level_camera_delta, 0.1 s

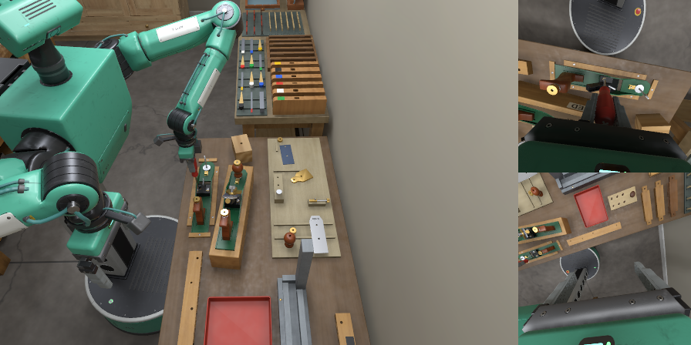R -274 593 315, 0 100 0, -12 0 -99, 110. L -251 935 846, 1 100 0, -1 0 100, 27. Base. Camera 1116, -1 76 65, 100 1 0

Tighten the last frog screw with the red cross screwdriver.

R500500500 L500504501500557499473 B500500500
